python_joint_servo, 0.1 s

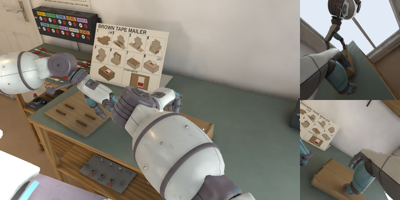R joints 47 54 -60 131 4 -75 73, 597 -171 170, 32 -1 -95, 95 -2 32, 65, tips 21 16 153, 30 101 155, 6 101 154. L joints 47 46 -53 113 79 -51 -45, 555 38 120, 18 -22 -96, -4 97 -23, 65, tips 21 -15 153, 30 -100 154, 6 -101 154. Torso joints 545. Base. Camera 56 -500 710, 66 47 -59, 54 -84 -6
right.servo_j([0.828, 0.951, -1.046, 2.286, 0.076, -1.310, 1.268])
right.gripper.move(0.065)
right.move_thumb(0.021, 0.016, 0.153)
right.move_index(0.030, 0.101, 0.155)
right.move_middle(0.006, 0.101, 0.154)
left.servo_j([0.824, 0.802, -0.925, 1.979, 1.387, -0.883, -0.777])
left.gripper.move(0.065)
left.move_thumb(0.021, -0.015, 0.153)
left.move_index(0.030, -0.100, 0.154)
left.move_middle(0.006, -0.101, 0.154)
torso.move(0.545)
base.move(0.000, 0.000, 0.000)

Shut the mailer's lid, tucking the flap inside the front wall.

right.servo_j([0.747, 0.955, -1.080, 2.280, -0.123, -1.256, 1.345])
right.gripper.move(0.066)
right.move_thumb(0.021, 0.015, 0.153)
left.servo_j([0.865, 0.810, -0.895, 1.956, 1.509, -0.955, -0.737])
left.move_thumb(0.020, -0.015, 0.153)
left.move_index(0.029, -0.100, 0.154)
